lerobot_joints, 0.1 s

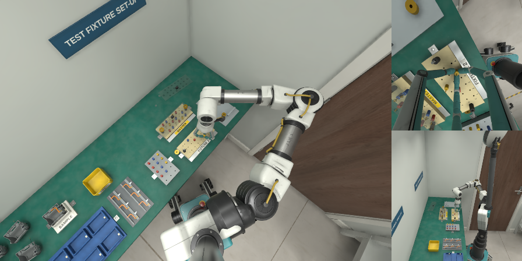R joints 113 60 -107 123 -86 83 99, 418 -202 38, 0 0 -100, -78 62 0, 7, tips 0 -11 198, 9 5 198, -8 4 198. Torso joints 243. Base. Camera 149 -32 940, 33 -15 -93, -42 -91 0
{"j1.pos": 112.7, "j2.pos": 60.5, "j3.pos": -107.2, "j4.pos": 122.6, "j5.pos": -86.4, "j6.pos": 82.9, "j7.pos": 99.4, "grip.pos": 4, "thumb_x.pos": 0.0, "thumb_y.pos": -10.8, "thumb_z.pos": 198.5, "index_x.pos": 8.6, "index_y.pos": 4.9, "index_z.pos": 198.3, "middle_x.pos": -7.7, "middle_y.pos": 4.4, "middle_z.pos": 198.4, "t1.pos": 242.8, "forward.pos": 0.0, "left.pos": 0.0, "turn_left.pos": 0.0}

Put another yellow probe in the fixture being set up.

{"j1.pos": 112.4, "j2.pos": 60.4, "j3.pos": -107.3, "j4.pos": 122.6, "j5.pos": -86.8, "j6.pos": 82.5, "j7.pos": 99.5, "grip.pos": 0, "thumb_x.pos": 0.0, "thumb_y.pos": -1.7, "thumb_z.pos": 195.5, "index_x.pos": -3.9, "index_y.pos": -2.6, "index_z.pos": 192.8, "middle_x.pos": 4.4, "middle_y.pos": -3.5, "middle_z.pos": 193.4, "t1.pos": 242.8, "forward.pos": -0.1, "left.pos": 0.1, "turn_left.pos": 0.0}
